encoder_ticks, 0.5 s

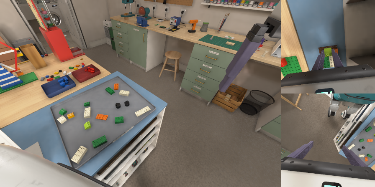R joints 109 36 -73 98 -69 115 -111, 410 -162 1188, 0 0 -100, 0 100 0, 128. L joints 71 118 -119 57 -54 60 -99, -21 781 855, 0 0 -100, -43 -90 0, 30. Torso joints 396. Base. Head 20 45. Camera 146 28 1368, 66 24 -71, 34 -94 0
3290,2454,1221,3158,1263,3358,785,128,2857,3395,699,2697,1434,2727,919,30,396,0,0,2048,2275,2561

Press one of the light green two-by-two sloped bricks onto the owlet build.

3290,2452,1221,3157,1263,3358,786,128,2887,3380,657,2677,1445,2714,908,20,396,0,0,2048,2273,2560
